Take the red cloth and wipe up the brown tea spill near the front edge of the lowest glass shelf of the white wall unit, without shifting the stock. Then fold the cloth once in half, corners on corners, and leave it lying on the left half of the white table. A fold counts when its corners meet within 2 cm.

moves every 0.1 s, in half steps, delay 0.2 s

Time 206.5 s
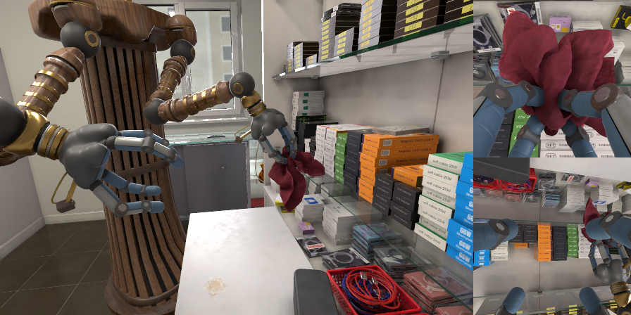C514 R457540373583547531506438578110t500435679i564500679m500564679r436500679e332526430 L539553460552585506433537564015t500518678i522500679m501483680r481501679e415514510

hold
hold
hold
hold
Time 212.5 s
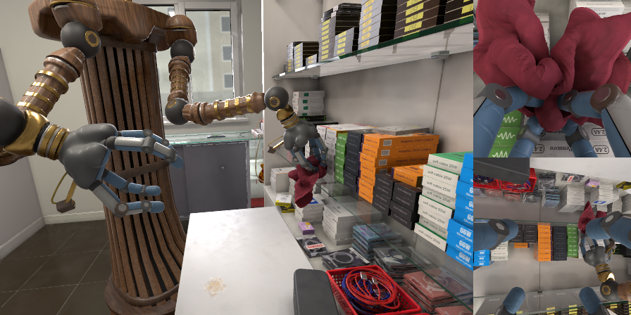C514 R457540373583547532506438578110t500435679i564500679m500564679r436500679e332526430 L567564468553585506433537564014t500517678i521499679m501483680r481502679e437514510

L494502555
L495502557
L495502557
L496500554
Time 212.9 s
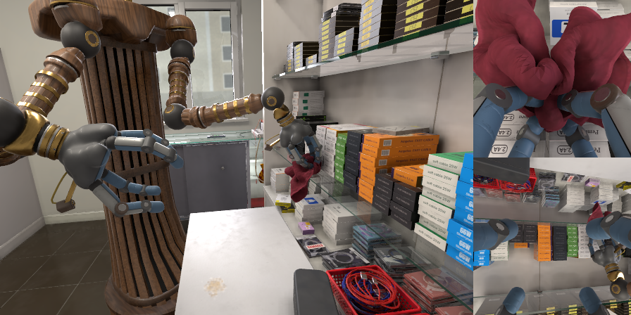C514 R457540373583547532506438578110t500435679i564500679m500564679r436500679e332526430 L566564480553585505433538564014t500517678i521499679m501483680r481502679e433519514

L497500556
L495500557
L494502555
L494502555
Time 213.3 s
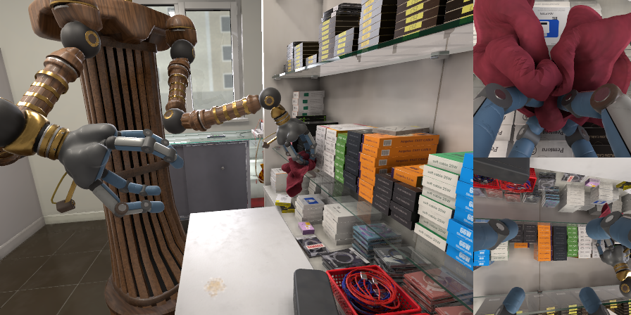C514 R457540373583547532506438578110t500435679i564500679m500564679r436500679e332526429 L565564492553585505433538564014t500517678i521499679m501483680r481502679e431525519

L495502557
L494500555
L495502553
L497502546
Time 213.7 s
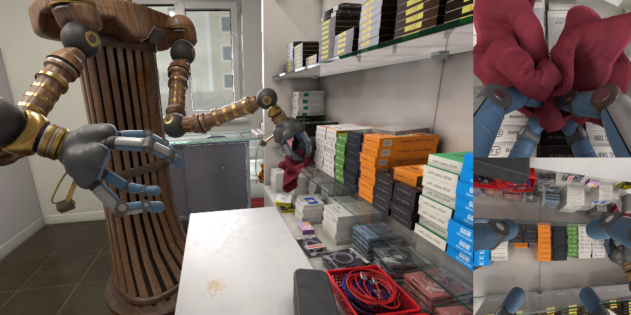C514 R457540373583547532506438578110t500435679i564500679m500564679r436500679e332526429 L564564503553585505433538564014t500517678i521499679m501483680r481502679e429530524

L498502535
L497502522
L498502513
hold
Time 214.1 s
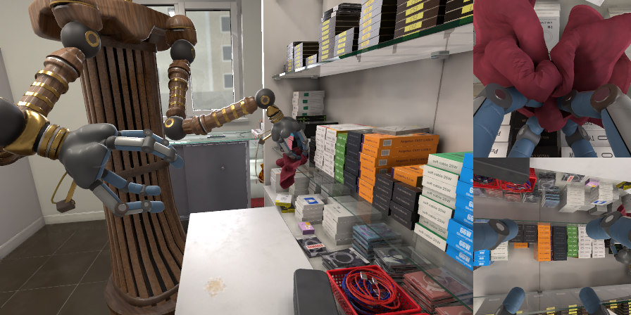C514 R457540373583547531506438578110t500435679i564500679m500564679r436500679e332526429 L563564511553585505433538564014t500517678i521499679m501483680r481502679e428533529

hold
hold
hold
hold
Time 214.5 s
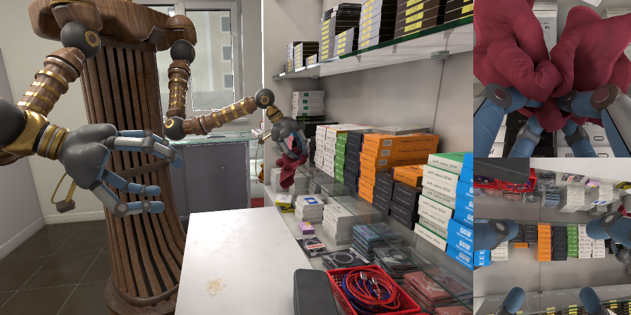C514 R457540373583547531506438578110t500435679i564500679m500564679r436500679e332526429 L563565512553585505433537564014t500517678i521499679m501483680r481502679e428534529

hold
hold
hold
hold
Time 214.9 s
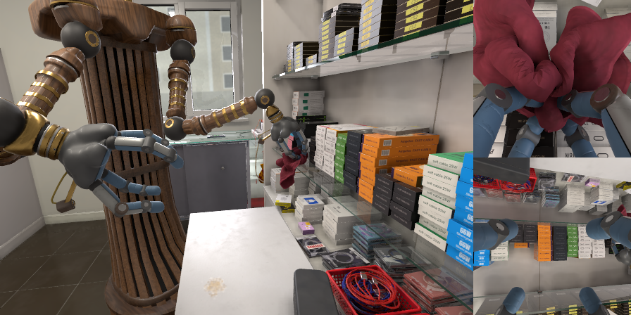C514 R457540373583547531506438578110t500435679i564500679m500564679r436500679e332526429 L563565512553585505433537564014t500517678i521499679m501483680r481502679e428534529

hold
hold
hold
hold
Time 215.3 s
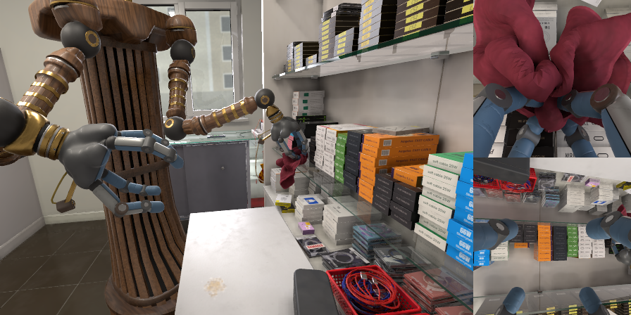C514 R457540373583547531506438578110t500435679i564500679m500564679r436500679e332526429 L563565512553585506433537564014t500517678i521499679m501483680r481502679e428534529

hold
hold
hold
L501502502499500498500
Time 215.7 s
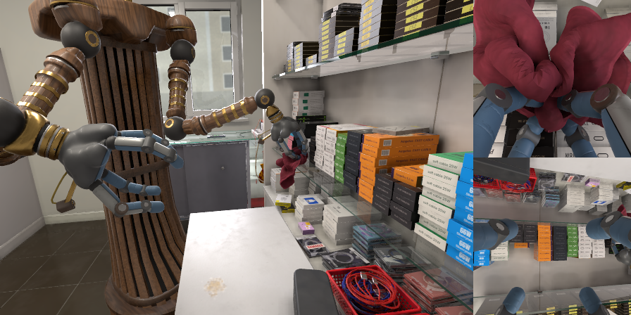C514 R457540373583547531506438578110t500435679i564500679m500564679r436500679e332526429 L563565512553585506433537564014t500517678i521499679m501483680r481502679e428534529

L502502499501500496500
L505504496502498493500
L507504491501498491500
L510504486500500489500
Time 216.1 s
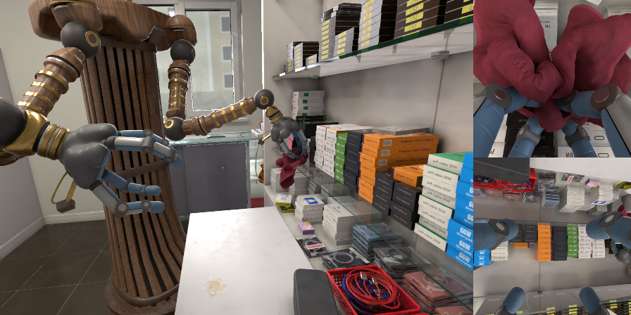C514 R457540373583547531506438578110t500435679i564500679m500564679r436500679e332526429 L563565512554584506434538564014t500517678i521499679m501483680r481502679e427534530

L512504479502500487500
L511504473502500487500
L511504464500500489500
L509504459499500492500
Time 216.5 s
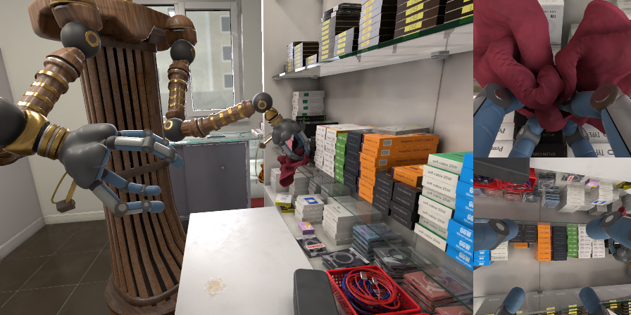C514 R457539373583547531506438578110t500435679i564500679m500564679r436500679e332526429 L565565508561579507437543564014t500517678i521499678m501483680r481502679e426536532

L509502452
L506504447
L506502445
L506502447
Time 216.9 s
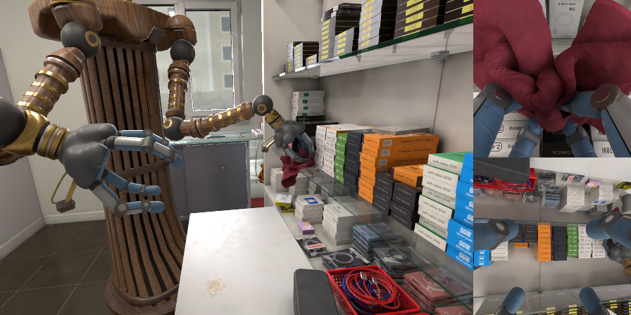C514 R457539373583547531506438578110t500435679i564500679m500564679r436500679e332526429 L567565499564577507438545564014t500517677i521499678m501483680r481502679e427534530

L506502445
L506502445
L505502443
L506502445
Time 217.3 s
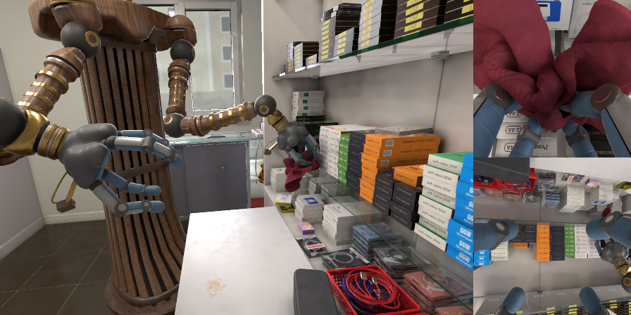C514 R457539373583547531506438578110t500435679i564500679m500564679r436500679e332526429 L569565488564577508438545564014t500517677i520499678m501483680r481502679e429530525

L506502447
L506502447
L506502447
L506502445
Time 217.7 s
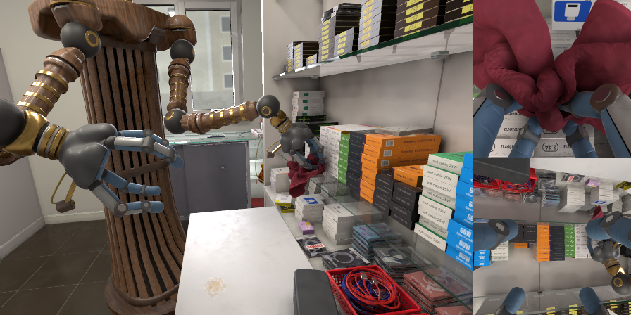C514 R457540373583547531506438578110t500435679i564500679m500564679r436500679e332526429 L570565476564577508438545564014t500517677i520499678m501483680r481502679e432525519

L506502447
L505502447
L505502456
L504502463
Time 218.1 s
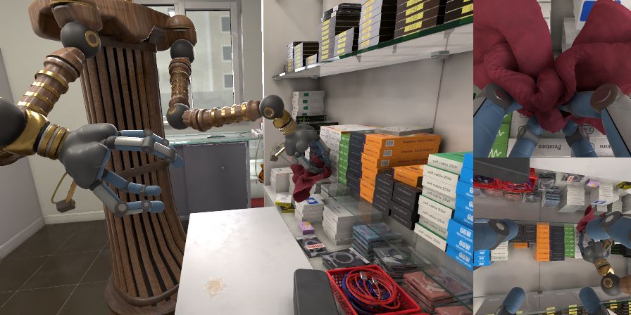C514 R457540373583547531506438578110t500435679i564500679m500564679r436500679e332526430 L571565464564576508438545564014t500517677i520499678m501483680r481502679e437520515

L503502473
L501502485
L500502494
hold
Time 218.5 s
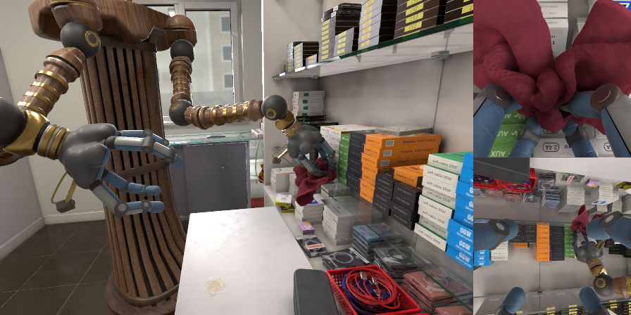C514 R457540373583547531506438578110t500435679i564500679m500564679r436500679e332526430 L572565457564577508438545564014t500517677i520499678m501483680r481502679e440516511

hold
hold
hold
hold
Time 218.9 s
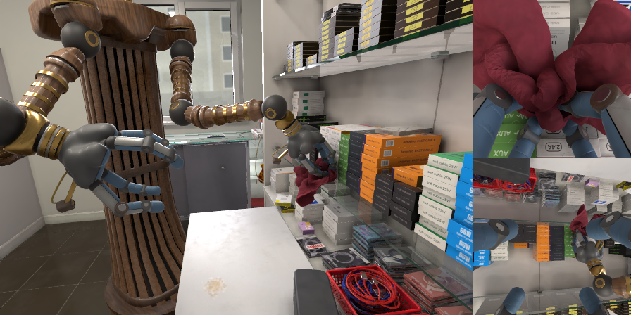C514 R457539373583547531506438578110t500435679i564500679m500564679r436500679e332526430 L572565457564577507438545564014t500517677i520499678m501483680r481502679e441515511

hold
hold
hold
L495500498
